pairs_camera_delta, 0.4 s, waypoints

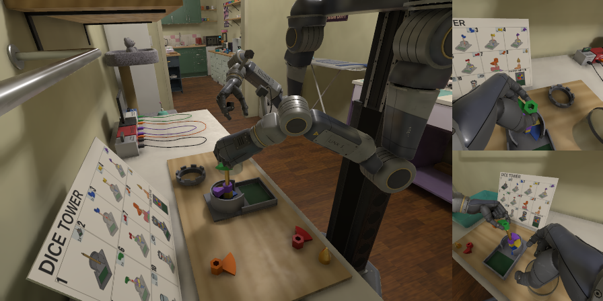R 37 -125 807, 38 92 -13, -84 28 -47, 35, tips 15 12 124, 15 81 126, 6 43 74, -10 41 66, -21 39 60. L 0 18 665, -17 41 89, 94 -19 27, 12, tips 15 -27 124, 16 -62 125, 7 -45 62, -11 -43 56, -22 -41 51. Base. Camera 502, -4 -89 -46

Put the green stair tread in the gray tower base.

R: rotation rx=+0.1 ry=+0.0 rz=+0.0 grip=+1 thumb thumb_x=+0 thumb_y=+0 thumb_z=+0 index index_x=+0 index_y=+0 index_z=+0 middle middle_x=+0 middle_y=+0 middle_z=+0 little little_x=+0 little_y=+0 little_z=+0 | L: position x=+1 y=+19 z=+10 rotation rx=-0.4 ry=-0.2 rz=-0.2 grip=-12 thumb thumb_x=+1 thumb_y=-14 thumb_z=-4 index index_x=+1 index_y=+13 index_z=-4 middle middle_x=+0 middle_y=+0 middle_z=+0 ring ring_x=+0 ring_y=+0 ring_z=+0 little little_x=+0 little_y=+0 little_z=+0 | base forward=+0 left=+0 turn_left=+0.0
